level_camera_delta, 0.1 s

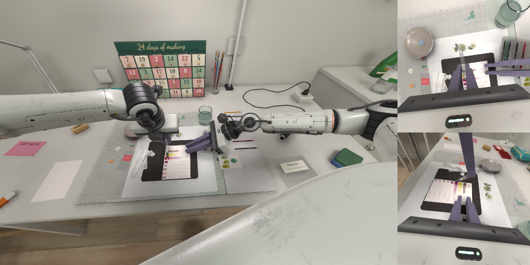R -40 456 313, -83 56 -2, -2 0 100, 14. L -128 412 323, -2 94 34, 100 0 6, 12. Base. Head -22 49. Camera 483, 0 75 66, 100 0 0

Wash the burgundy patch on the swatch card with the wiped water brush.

R501502499500500499500 L525500501500500500497 B500500500
